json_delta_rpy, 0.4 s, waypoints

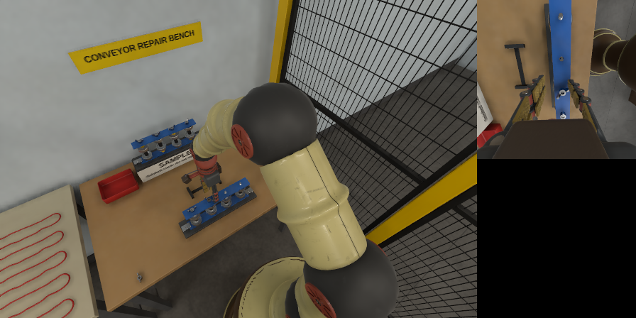R 503 136 151, -1 1 -100, -97 -26 1, 51. Base. Camera 50 167 938, 59 -19 -79, -30 -95 0

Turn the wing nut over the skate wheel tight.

{"arm": {"position": {"x": 6.0, "y": 45.5, "z": -0.2}, "rotation": {"roll": -0.3, "pitch": -0.3, "yaw": 0.1}, "grip": 0.38}}
